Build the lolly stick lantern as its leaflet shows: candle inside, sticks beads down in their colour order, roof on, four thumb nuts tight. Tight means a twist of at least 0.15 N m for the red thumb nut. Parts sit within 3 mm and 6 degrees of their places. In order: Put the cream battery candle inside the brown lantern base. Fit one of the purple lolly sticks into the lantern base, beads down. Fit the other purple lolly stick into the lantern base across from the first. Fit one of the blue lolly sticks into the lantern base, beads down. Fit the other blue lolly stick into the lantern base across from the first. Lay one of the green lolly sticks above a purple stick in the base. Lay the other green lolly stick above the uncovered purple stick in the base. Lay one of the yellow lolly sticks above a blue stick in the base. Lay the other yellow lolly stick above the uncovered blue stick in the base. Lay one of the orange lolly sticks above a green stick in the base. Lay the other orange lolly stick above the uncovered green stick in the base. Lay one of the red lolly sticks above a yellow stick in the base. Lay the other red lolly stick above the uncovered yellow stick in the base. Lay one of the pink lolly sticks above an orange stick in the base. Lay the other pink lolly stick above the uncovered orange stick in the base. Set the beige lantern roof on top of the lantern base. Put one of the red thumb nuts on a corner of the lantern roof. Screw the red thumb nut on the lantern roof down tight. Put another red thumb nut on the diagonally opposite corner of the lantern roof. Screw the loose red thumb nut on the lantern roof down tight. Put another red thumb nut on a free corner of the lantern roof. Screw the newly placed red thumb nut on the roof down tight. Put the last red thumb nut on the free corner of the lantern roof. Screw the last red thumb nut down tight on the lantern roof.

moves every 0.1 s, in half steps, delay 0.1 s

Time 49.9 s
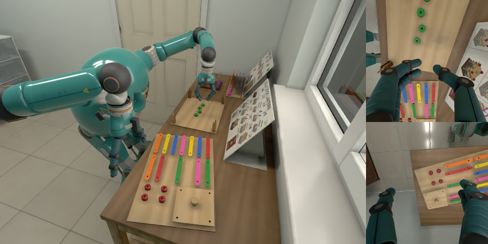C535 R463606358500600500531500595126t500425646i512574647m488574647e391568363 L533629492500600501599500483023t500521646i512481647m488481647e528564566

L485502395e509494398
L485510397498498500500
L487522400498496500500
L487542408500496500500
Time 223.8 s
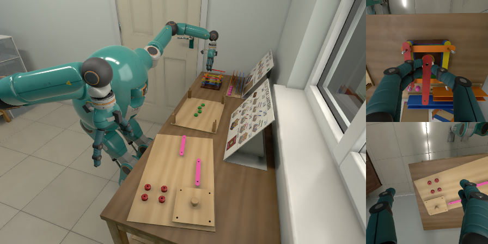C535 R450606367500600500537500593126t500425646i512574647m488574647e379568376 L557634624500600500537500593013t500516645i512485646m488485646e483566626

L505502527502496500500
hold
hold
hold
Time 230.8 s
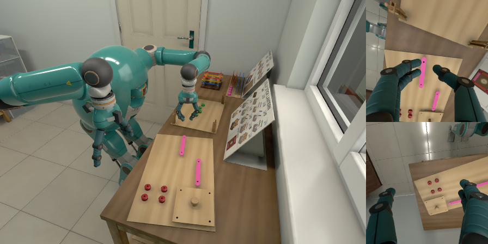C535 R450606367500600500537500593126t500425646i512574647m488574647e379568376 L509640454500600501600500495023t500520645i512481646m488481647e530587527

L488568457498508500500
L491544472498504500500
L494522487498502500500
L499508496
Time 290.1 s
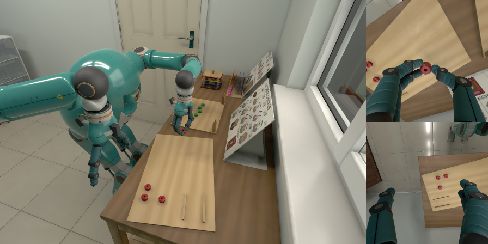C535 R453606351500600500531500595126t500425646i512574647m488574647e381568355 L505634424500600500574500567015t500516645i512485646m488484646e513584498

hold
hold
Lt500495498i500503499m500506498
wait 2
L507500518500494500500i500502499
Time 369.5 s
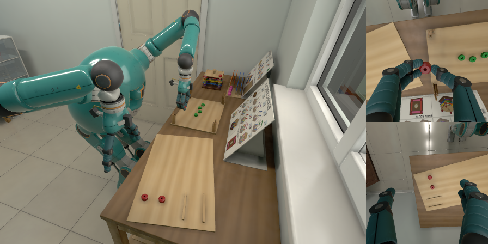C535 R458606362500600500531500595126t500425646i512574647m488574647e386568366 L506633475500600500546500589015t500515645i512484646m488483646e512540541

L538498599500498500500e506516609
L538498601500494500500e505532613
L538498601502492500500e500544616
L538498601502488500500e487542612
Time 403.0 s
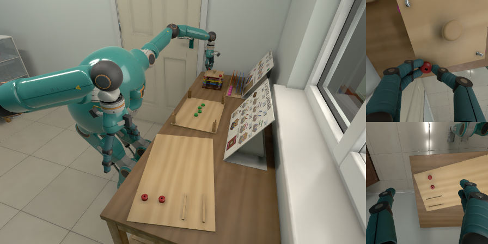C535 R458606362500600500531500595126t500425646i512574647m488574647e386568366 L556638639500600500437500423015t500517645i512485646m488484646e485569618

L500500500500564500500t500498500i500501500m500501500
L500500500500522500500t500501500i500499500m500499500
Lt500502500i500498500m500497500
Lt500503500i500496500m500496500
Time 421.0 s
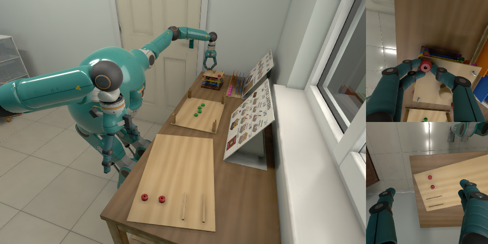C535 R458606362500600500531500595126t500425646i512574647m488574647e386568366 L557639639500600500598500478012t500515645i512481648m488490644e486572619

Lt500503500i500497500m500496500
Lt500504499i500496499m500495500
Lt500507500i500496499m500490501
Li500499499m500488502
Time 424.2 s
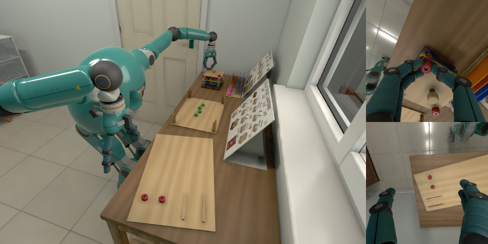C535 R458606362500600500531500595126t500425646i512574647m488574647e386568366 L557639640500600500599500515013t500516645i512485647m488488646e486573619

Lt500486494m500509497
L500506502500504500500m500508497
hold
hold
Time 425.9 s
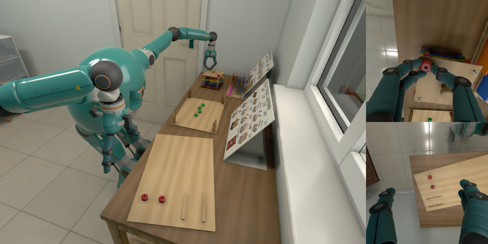C535 R458606362500600500531500595126t500425646i512574647m488574647e386568366 L557639640500600500596500473011t500515645i512482647m488492644e486573619

L500498500t500502500i500499500m500498500
Lt500503500i500498500m500497500
Lt500504500i500497500m500496500
Lt500506500i500495499m500487501
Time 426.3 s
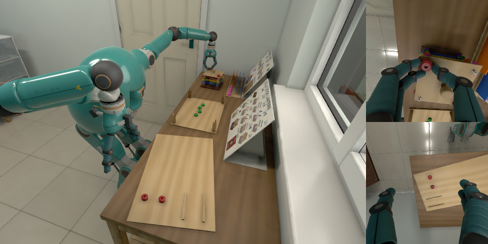C535 R458606362500600500531500595126t500425646i512574647m488574647e386568366 L557639640500600500596500473016t500518645i512480648m488490645e486573619

Lm500485501
Li500498499m500484501
Lm500494501
Li500501500m500500501
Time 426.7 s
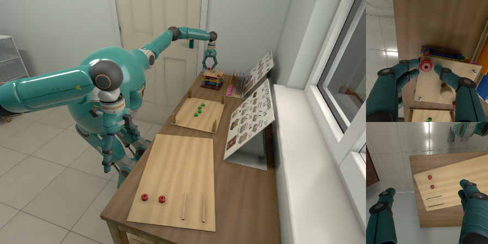C535 R458606362500600500531500595126t500425646i512574647m488574647e386568366 L557638640500600500596500473030t500523645i512476647m488477646e486572619

L500500500
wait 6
Le500500500
Le500500500
Le500500500
Le500500500
Le500500500
Le500500500
Le500500500
Le500500500
L500496500e496498499
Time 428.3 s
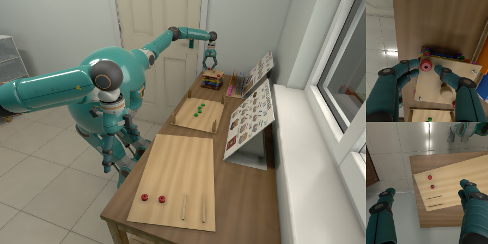C535 R458606362500600500531500595126t500425646i512574647m488574647e386568366 L557638640500600500596500473030t500524645i512477647m488477647e486573619

L500478500e495500505
L498458498e492496509
L496444489500498500500e488494508
L493432472500496500500e482492509
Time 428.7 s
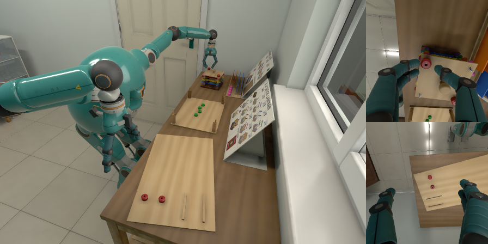C535 R458606362500600500531500595126t500425646i512574647m488574647e386568366 L557635640500600500596500473030t500524645i512477647m488477647e486572619

L483436438500490500500
L474452399498484500500
L467470374498480500500
L468488370500480500500
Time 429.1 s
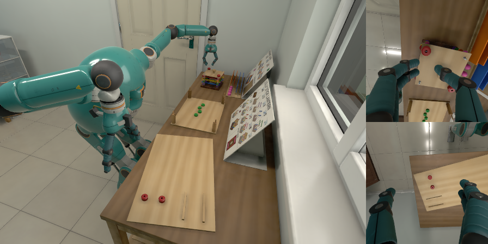C535 R458606362500600500531500595126t500425646i512574647m488574647e386568366 L556627631500600500597500477030t500524645i512477647m488477647e481570621

L473498387500482502500
L477502396498482502500
L477502396498484500500
L478502394498484500500
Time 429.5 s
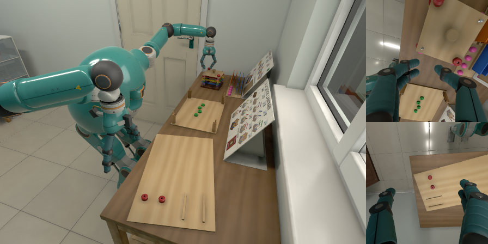C535 R458606362500600500531500595126t500425646i512574647m488574647e386568366 L549626605500600501600500492030t500524645i512477647m488477647e476568622

L476502394498484502500
L475504395498484502500
L477502396498482502500
L477502396498482502500
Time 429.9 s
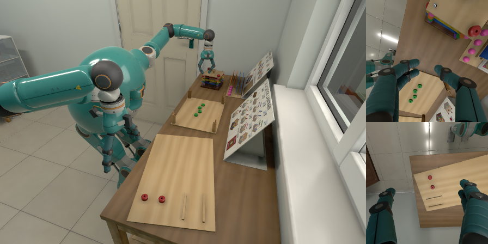C535 R458606362500600500531500595126t500425646i512574647m488574647e386568366 L544626582500600501600500504030t500524645i512477647m488477647e480568621

L477502396498484500500
L477502398500484500500
L475502397500484502500e559510467
L477504396498484502500
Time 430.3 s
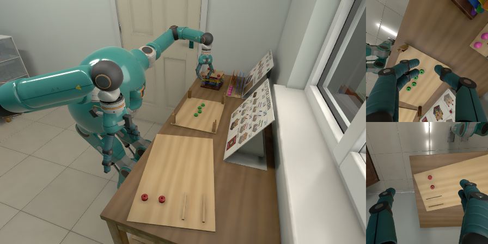C535 R458606362500600500531500595126t500425646i512574647m488574647e386568366 L539627562501600500599499515030t500524645i512477647m488477647e490571616

L477502396498482500500
L475504397500482500500
L475502395500484502500
L477502396498484502500e561498428
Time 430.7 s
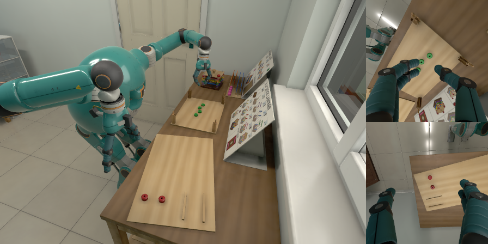C535 R458606362500600500531500595126t500425646i512574647m488574647e386568366 L533627536500600501596499529030t500524645i512477647m488477647e505574605

L477502398498484500500e556494419
L475502395500484500500e555500413
L477502396500482500500e549498404
L477504398498482500500
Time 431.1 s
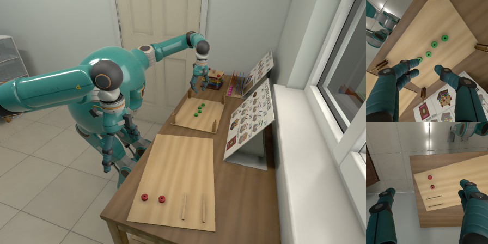C535 R458606362500600500531500595126t500425646i512574647m488574647e386567366 L528628513500600501592500540030t500524645i512477647m488477647e519574587

L475502397498484500500
L475500395498484500500
L477502396500484500500
L477502396500484500500
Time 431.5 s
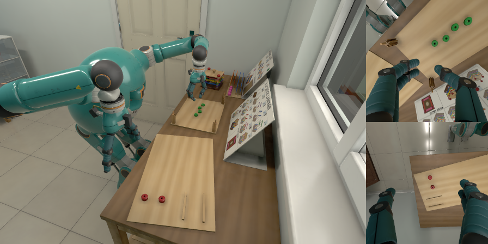C535 R458606362500600500531500595126t500425646i512574647m488574647e386568366 L523628493500600501586499551030t500524645i512477647m488477647e526574564

L475506397498484500500
L475508397498484500500
L477514398498484500500
L477520398498484500500
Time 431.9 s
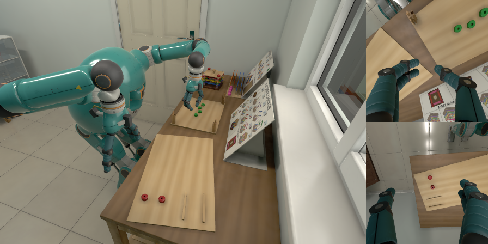C535 R458606362500600500531500595126t500425646i512574647m488574647e386568366 L518629470500600501579499561030t500524645i512477647m488477647e527574541

L476526400498484500500
L478532402498484500500
L478536404498486500500
L480540404498486500500
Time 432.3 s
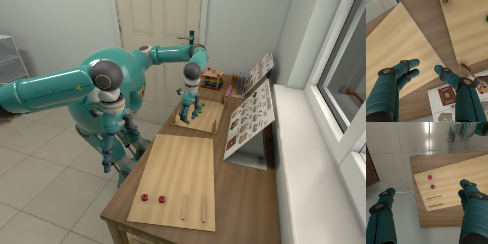C535 R458606362500600500531500595126t500425646i512574647m488574647e386568366 L512635445500600500570500571030t500524645i512477647m488477647e522577519

L479540406498486500500
L479538410498486500500
L485530430498488500500
L490520455498492498500
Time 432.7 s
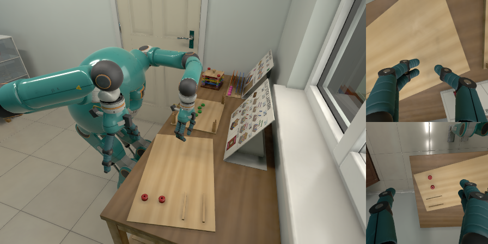C535 R458606362500600500531500595126t500425646i512574647m488574647e386568366 L507644424499600500562500579030t500524645i512477647m488477647e511583499

L498508479
hold
hold
L500500500
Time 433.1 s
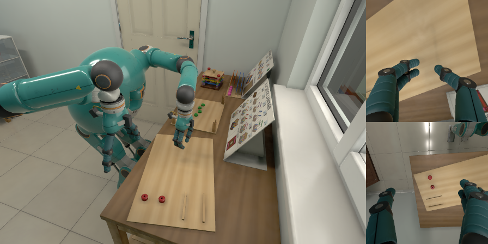C535 R458606362500600500531500595126t500425646i512574647m488574647e386568366 L506646418500600500559500581030t500524645i512477647m488477647e506585493

hold
B500499500
B500497500
B500493500
B500488500
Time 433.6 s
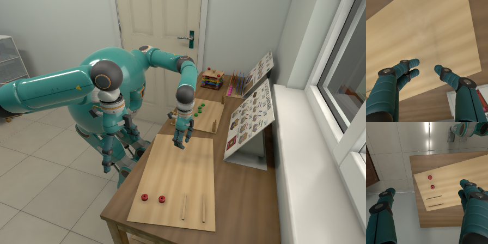C535 R458606362500600500531500595126t500425646i512574647m488574647e386568366 L506646418501600500559500581030t500524645i512477647m488477647e506585492

B500483500
B500479500
B500475500
B500472500
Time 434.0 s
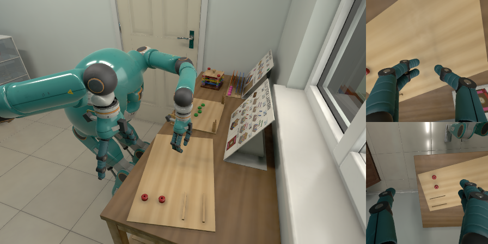C535 R456606356500600500531500595126t500425646i512574647m488574647e384568359 L504646412501600500559500581030t500524645i512477647m488477647e504585486

B500469500
B500467500
B500465500
B500464500
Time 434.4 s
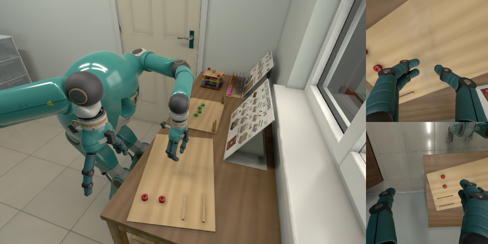C535 R452606344500600500531500595126t500425646i512574647m488574647e379568346 L500646400501600500559500581030t500524645i512477647m488477647e500585473

B499463500
B499464500
B500465500
B500466500
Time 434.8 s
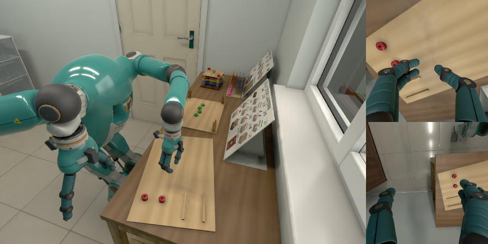C535 R446606327500600500531500595126t500425646i512574647m488574647e374568331 L494646383501600500559500581030t500524645i512477647m488477647e494585458

B500468500
B500471500
B500474500
B500477500
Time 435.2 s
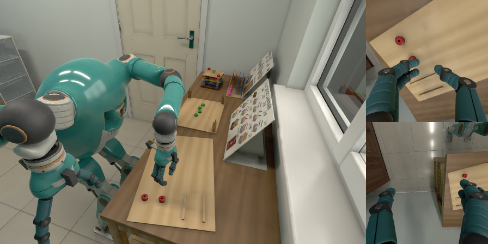C535 R441606313500600500531500595126t500425646i512574647m488574647e370568317 L489647369501600500559500581030t500524645i512477647m488477647e490585444

B500481500
B500486500
B500491500
B500495500
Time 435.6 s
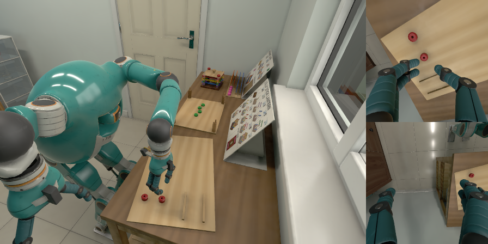C535 R439606305500600500531500595126t500425646i512574647m488574647e367568309 L487647361501600500559500581030t500524645i512477647m488477647e487585436

hold
hold
L500502500
L500516500
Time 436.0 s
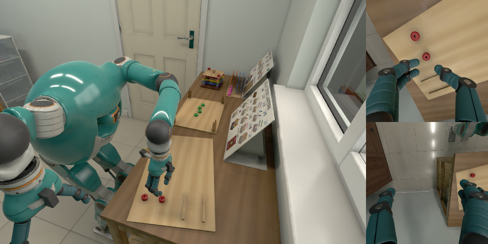C535 R438606304500600500531500595126t500425646i512574647m488574647e366568308 L486646360501600500559500581030t500524645i512477647m488477647e487585435

L500532502
L500538502
L500534502
L500520500
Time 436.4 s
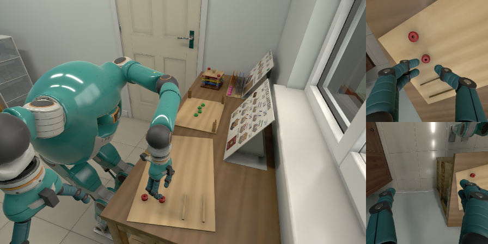C535 R438606304500600500531500595126t500425646i512574647m488574647e366568308 L486652360500600500559500581030t500524645i512477647m488477647e487588435

hold
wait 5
L500500502
hold
hold
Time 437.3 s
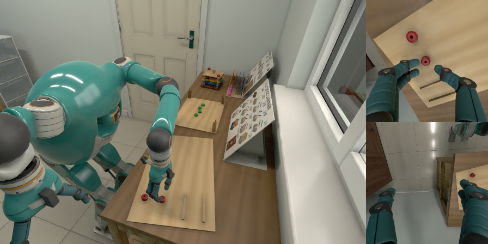C535 R438606304500600500531500595126t500425646i512574647m488574647e366568308 L486655360501600500559500581030t500524645i512477647m488477647e487589435

hold
L500510500
L498522500
L498534500
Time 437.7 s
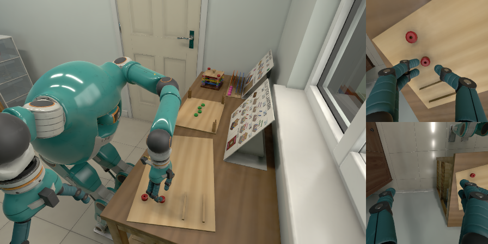C535 R438606304500600500531500595126t500425646i512574647m488574647e366568308 L486655361501600500559500581030t500524645i512477647m488477647e487590435

L498538500t500496500i500504500m500504500
L500530500i500505500m500505500
L500516500t500496500i500505500m500505500
L500506498t500496500i500505500m500505500
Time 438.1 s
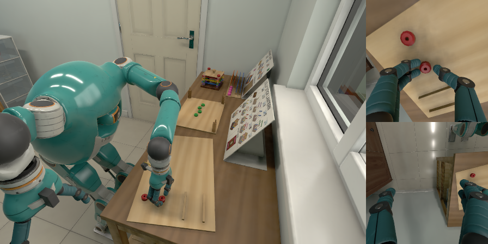C535 R438606304500600500531500595126t500425646i512574647m488574647e366568308 L486663361500600500559500581023t500521645i512480647m488480647e487594435

Lt500497499i500502499m500502499
L500500500t500490497i500507498m500507498
Lt500485494i500511496m500511496
Lt500487495
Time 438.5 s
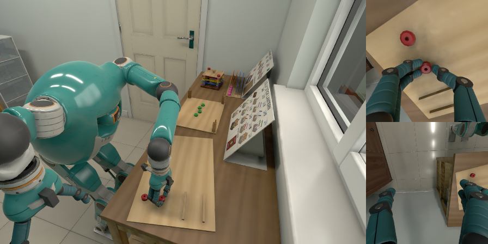C535 R438606304500600500531500595126t500425646i512574647m488574647e366568308 L486663360501600500559500581015t500516644i512484646m488484646e487594435

hold
Lt500490497
Lt500491497i500509497m500507498
L500496500t500492497m500506498
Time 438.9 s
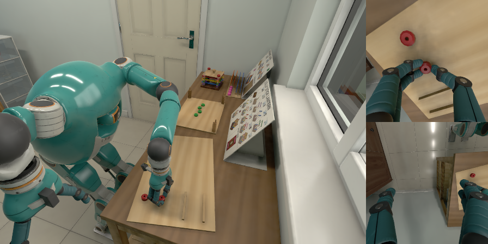C535 R438606304500600500531500595126t500425646i512574647m488574647e366568308 L486663360501600500559500581013t500515644i512484646m488485646e487594435

L500480502t500492497i500507498m500505499
L500462508500498500500t500493497
L507452536500492500500i500506498m500505498
L514450566500484500500t500494498m500505498
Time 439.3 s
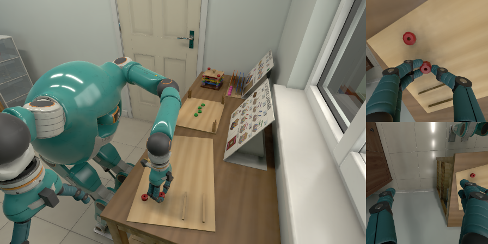C535 R438606304500600500531500595126t500425646i512574647m488574647e366568308 L486659361501600499558500581014t500516645i512484646m488485646e488592436

L520454585500478500500t500495498i500506498m500504498
L519462591502478502500m500504499
L517470579502482502500
L514478564502484500500
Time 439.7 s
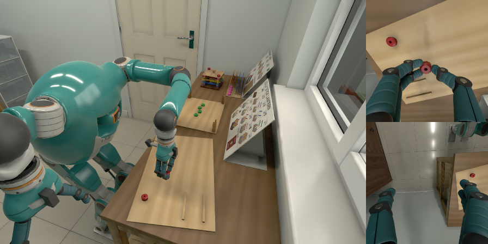C535 R438606304500600500531500595126t500425646i512574647m488574647e366568308 L490648380501600499545500589015t500516645i512484646m488485646e500584452

L510482553502488500500e512440545
L511478557502486500500e489374547
L518468577500480500500e471346556
L520464596500478502500e468368571
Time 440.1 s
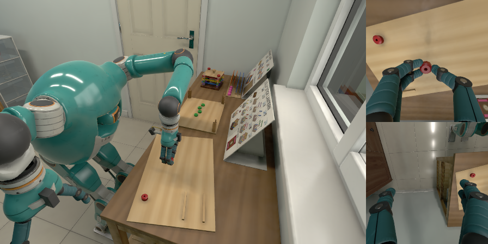C535 R438606304500600500531500595126t500425646i512574647m488574647e366568308 L493644394501600500534500594015t500516645i512484646m488485646e502569464

L522460598500480502500e471402578
L520466587502482502500e474430570
L514476566502482502500e474446550
L509484540502486500500e477460526
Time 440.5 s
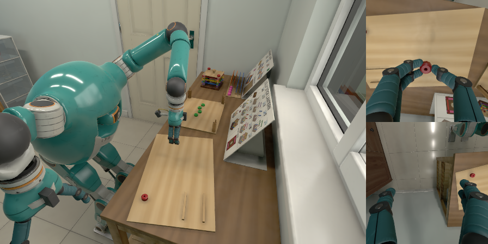C535 R438606304500600500531500595126t500425646i512574647m488574647e366569308 L497636414500600499519501598015t500516645i512484646m488485646e496546480

L505492517502492500500e488482510
L501498504
hold
hold
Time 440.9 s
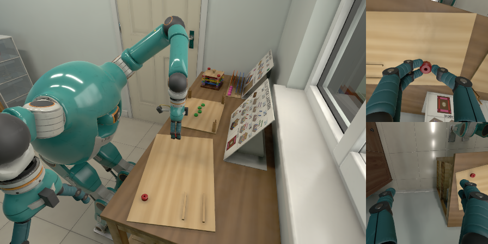C535 R438606304500600500531500595126t500425646i512574647m488574647e366569308 L498634417500600500514500599015t500516645i512484646m488485646e493541484

B500501500
B500505500
B500511500
B500518500
B501525500
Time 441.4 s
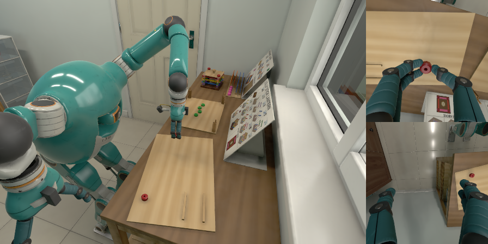C535 R439606306500600500531500595126t500425646i512574647m488574647e367568310 L499634419500600500514500599015t500516645i512484646m488485646e493541486

B501529500
B500532500
B500533500
B501533500
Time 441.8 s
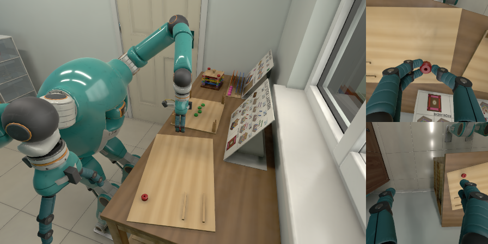C535 R443606317500600500531500595126t500425646i512574647m488574647e371568322 L503634431500600500514500599015t500516645i512484646m488485646e497541497

B501532500
B500529500
B500525500
B500519500
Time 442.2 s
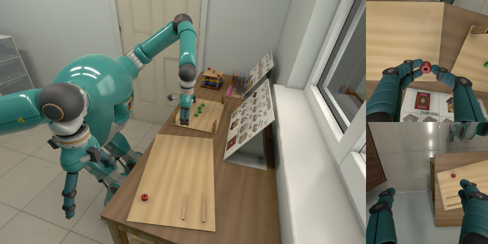C535 R448606331500600500531500595126t500425646i512574647m488574647e376568335 L508634445500600500514500599015t500516645i512484646m488485646e502541511

B501513500
B501507500
hold
hold
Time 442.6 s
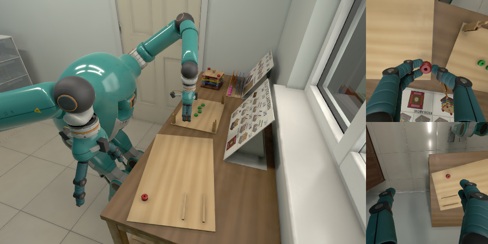C535 R450606337500600500531500595126t500425646i512574647m488574647e378568341 L510634451500600500514500599015t500516645i512484646m488485646e504541517

hold
hold
hold
L504500519500504500500
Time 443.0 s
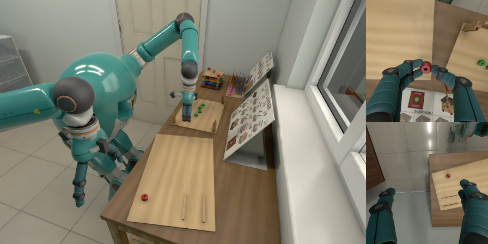C535 R450606337500600500531500595126t500425646i512574647m488574647e378568341 L510634450500600500514500599015t500516645i512484646m488485646e504541516

L508498542500508500500
L515498570500506500500
L521498594e507516599
L523498604e510536618
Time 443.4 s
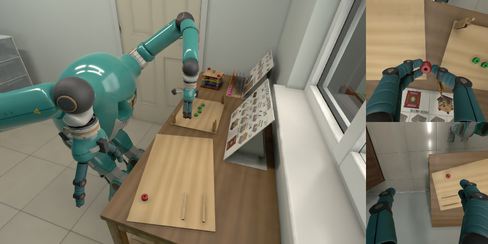C535 R450606337500600500531500595126t500425646i512574647m488574647e378568341 L512634459500600500518500598015t500516645i512484646m488485646e505541525

L525500605e502542618
L523500604500496500500e492546617
L522500606502492500500e479542610
L523500604502492500500e470544604
